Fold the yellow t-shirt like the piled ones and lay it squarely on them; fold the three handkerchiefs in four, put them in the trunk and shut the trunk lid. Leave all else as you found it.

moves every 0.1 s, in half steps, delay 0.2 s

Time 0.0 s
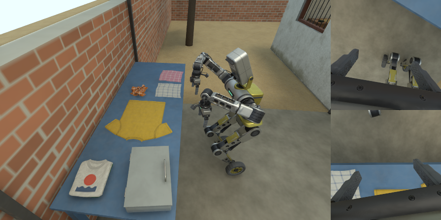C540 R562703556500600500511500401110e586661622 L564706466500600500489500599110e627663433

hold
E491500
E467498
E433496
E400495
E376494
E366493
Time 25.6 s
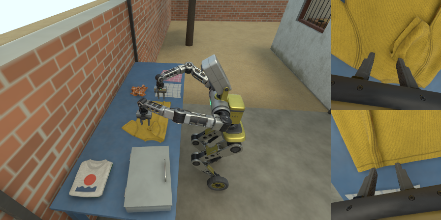C540 R491742579505600499401505511039e553677609 L461742493500600500599500489046e523687457

hold
B501500500
B508500500
B521500500
B536500500
B548500499
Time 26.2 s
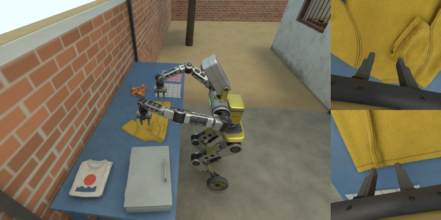C540 R490741579505600499401505511039e552677609 L460741493500600500599500489046e522687457

B556500499
B559500499
B557500499
B551500499
B542500500
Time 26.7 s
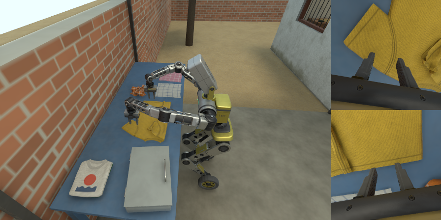C540 R465742582505600499401505512039e527677612 L434742496500600500599500488046e497687460

B529500500
B514500500
hold
hold
hold
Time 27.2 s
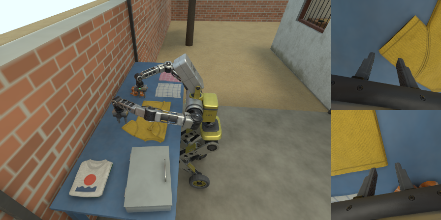C540 R445742585506600499401506512039e507677615 L414742499500600500599500488046e477687463

hold
hold
R500504500500500500504 L498504500500500500496
R502510500 L498510500
R504518498 L496518500500500498500
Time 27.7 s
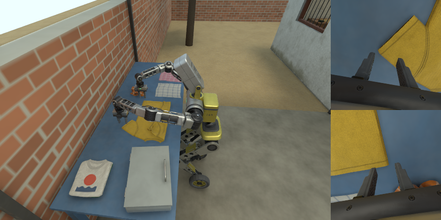C540 R446742585505600499401505512039e508677615 L415742499500600500599500488046e477687463

R504522498500500502500 L496522498
R504526500 L494526501500500498500
R504528500 L494528501500500498500
R502530500500500502500 L496530500500500496500
R500528498 L498528498
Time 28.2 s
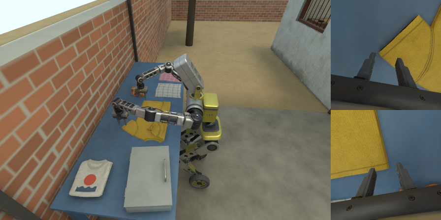C540 R446746584504600499401504512043e508679616 L414746498501600500599499488042e477690465

R500526500 L500526500
R500524500 L500524502
R500518500 L500518500
R500514500 L500512500
L500506500
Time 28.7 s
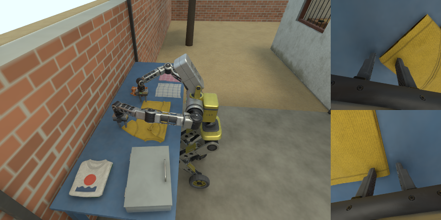C540 R446754584504600499401504512043e507682616 L413754498503600499599497488042e476695467

hold
hold
R500504500500500500460 L500504500500500500460
R500504500500500500460 L500504500500500500460
R500504500500500500462 L498504500500500500465
hold
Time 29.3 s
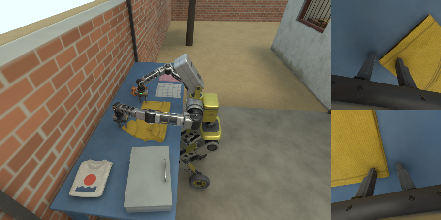C540 R446755584504600500401504512038e507683616 L413755499503600500599497488035e476696467

hold
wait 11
R500500500 L500494500
R500496500 L500484500
R500488500 L504470498
R502480500 L508458499
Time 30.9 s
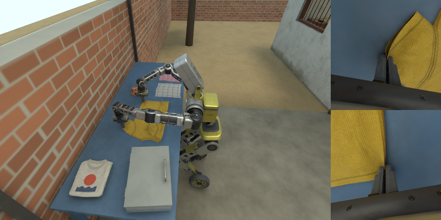C540 R446755584504600500401504512003e507683616 L413754499503600500599497488003e476695467

R504478500 L512450499
R506478499500500502500 L516450498e506460479
R508478499 L522450497
R510480499500500502500 L528452495
R512480499500500502500 L532454496
